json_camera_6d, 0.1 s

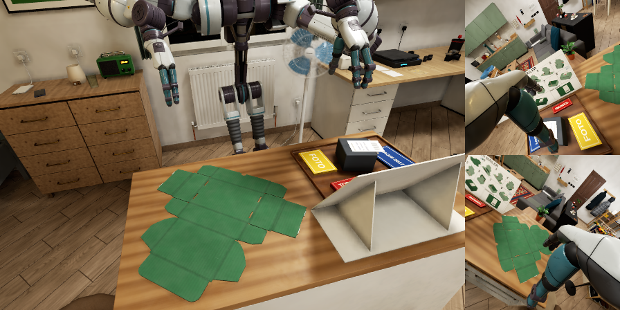R -212 -218 893, 5 82 57, 29 54 -79, 119, tips 21 -14 152, 30 130 154, 6 130 155. L 363 -254 829, 6 82 57, -29 -54 79, 119, tips 22 14 152, 30 -130 154, 6 -130 154. Base. Camera 640, -5 -82 -57
{"right": {"position": [-0.212, -0.218, 0.893], "rotation": [0.957, -0.204, 0.208, 0.287, 0.536, -0.794], "gripper": 0.119, "thumb": [0.021, -0.014, 0.152], "index": [0.030, 0.130, 0.154], "middle": [0.006, 0.130, 0.155]}, "left": {"position": [0.363, -0.254, 0.829], "rotation": [-0.957, 0.209, -0.202, -0.285, -0.536, 0.794], "gripper": 0.119, "thumb": [0.022, 0.014, 0.152], "index": [0.030, -0.130, 0.154], "middle": [0.006, -0.130, 0.154]}, "base": [0.000, 0.000, 0.000]}

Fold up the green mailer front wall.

{"right": {"position": [-0.212, -0.218, 0.893], "rotation": [0.957, -0.204, 0.208, 0.287, 0.537, -0.794], "gripper": 0.119, "thumb": [0.021, -0.014, 0.152], "index": [0.030, 0.130, 0.154], "middle": [0.006, 0.130, 0.155]}, "left": {"position": [0.362, -0.254, 0.828], "rotation": [-0.957, 0.210, -0.202, -0.285, -0.537, 0.794], "gripper": 0.119, "thumb": [0.022, 0.014, 0.152], "index": [0.030, -0.130, 0.154], "middle": [0.006, -0.130, 0.154]}, "base": [0.007, -0.036, -0.006]}
